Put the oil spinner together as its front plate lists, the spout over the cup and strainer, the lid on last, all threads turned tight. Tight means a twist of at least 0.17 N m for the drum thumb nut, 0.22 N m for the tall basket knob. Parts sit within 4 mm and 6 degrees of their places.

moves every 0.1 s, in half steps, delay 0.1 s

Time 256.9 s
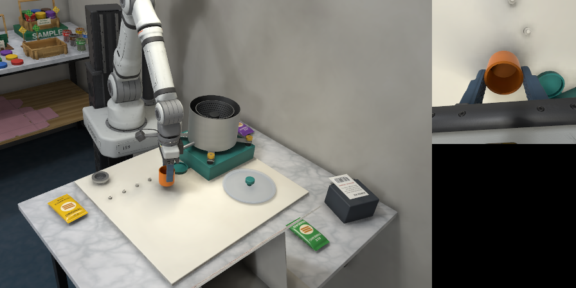C533 R477703511500600499470501595051e446580567

R482500566502484500500
R490500535
R497498512
R500500502500500500500
R500500500
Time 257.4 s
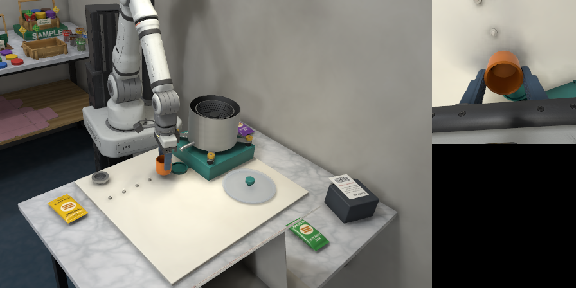C533 R474703523500600500461500592051e442576577

hold
R504500500
R517500512
R531500526
R542500537
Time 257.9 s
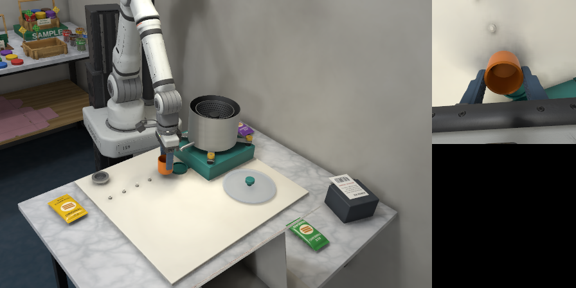C533 R476703525500600500461500592051e443576578

R546502540
R540502533
R529502524
R515506514
R505512507
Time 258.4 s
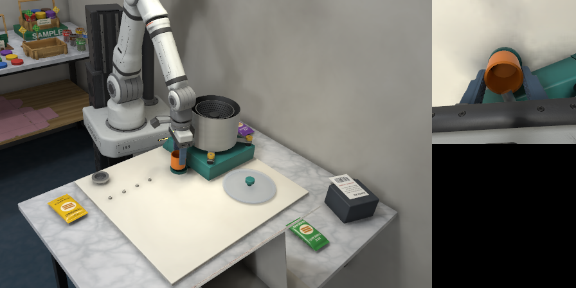C533 R486704533500600500461500592051e446576580

R500516502
R500516500
R500510500
R500504500
hold
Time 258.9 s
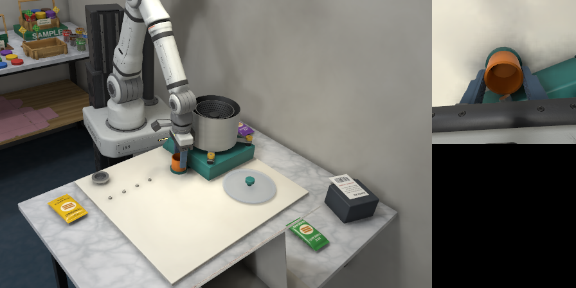C533 R486707533500600500461500592051e448577578

hold
R500500500500500500519
hold
hold
hold
hold
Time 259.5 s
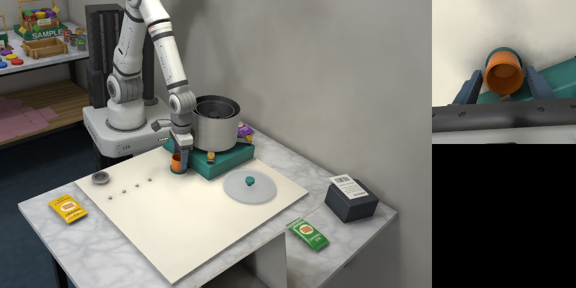C533 R486707533500600500461500592069e448577578

hold
R500488500
R500470500
R490450497
R473434491
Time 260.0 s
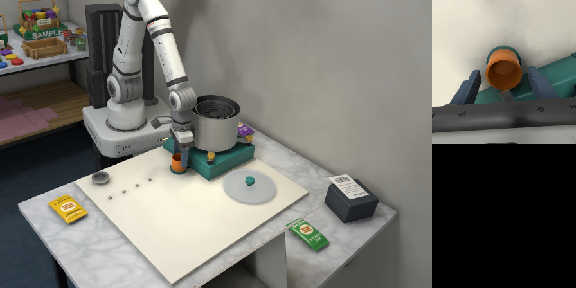C533 R486703533500600500461500592070e447576580

R448440480
R421462471
R405484465
R400496462
R398506462
